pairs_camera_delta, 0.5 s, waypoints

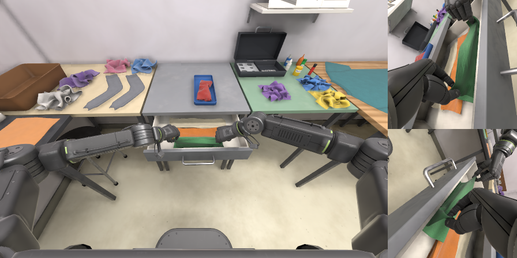R 126 57 645, 0 33 94, -99 11 -4, 0, tips 12 34 103, 15 45 104, 5 38 52, -9 36 47, -18 35 43. L -91 51 641, 0 43 90, -76 59 -28, 0, tips 13 -34 103, 14 -47 104, 5 -38 53, -9 -36 47, -18 -35 43. Base. Head 0 49. Camera 1268, 0 -66 -75

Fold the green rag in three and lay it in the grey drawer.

R: position x=-1 y=-15 z=+36 rotation rx=+0.2 ry=+0.1 rz=+0.0 thumb thumb_x=+2 thumb_y=+12 thumb_z=-5 index index_x=+1 index_y=-11 index_z=-5 middle middle_x=+0 middle_y=+0 middle_z=+0 ring ring_x=+1 ring_y=-1 ring_z=+1 little little_x=+1 little_y=-1 little_z=+1 | L: position x=+0 y=-15 z=+41 rotation rx=+0.3 ry=+0.0 rz=+0.0 thumb thumb_x=+1 thumb_y=-12 thumb_z=-5 index index_x=+2 index_y=+12 index_z=-5 middle middle_x=+0 middle_y=+0 middle_z=+0 ring ring_x=+0 ring_y=+1 ring_z=+0 little little_x=+0 little_y=+0 little_z=+1
